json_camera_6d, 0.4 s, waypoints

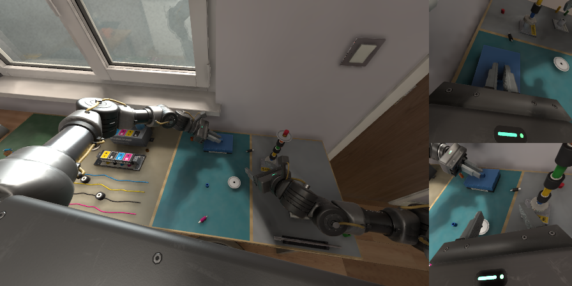R 170 96 629, -28 -27 92, 94 -28 20, 78. L 19 -20 796, 84 39 37, -10 80 -59, 13. Base. Head 12 53. Camera 675, 0 -60 -80
{"right": {"position": [0.170, 0.096, 0.629], "rotation": [-0.200, -0.922, -0.333, 0.939, -0.277, 0.204], "gripper": 0.078}, "left": {"position": [0.019, -0.020, 0.796], "rotation": [0.528, -0.464, -0.712, -0.101, 0.797, -0.595], "gripper": 0.013}, "base": [0.000, 0.000, 0.000], "head": [0.208, 0.927]}

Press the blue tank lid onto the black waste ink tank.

{"right": {"position": [0.170, 0.096, 0.628], "rotation": [-0.200, -0.921, -0.333, 0.939, -0.277, 0.204], "gripper": 0.078}, "left": {"position": [0.019, -0.023, 0.792], "rotation": [0.537, -0.462, -0.706, -0.101, 0.796, -0.597], "gripper": 0.000}, "base": [0.000, 0.000, 0.000], "head": [0.207, 0.926]}
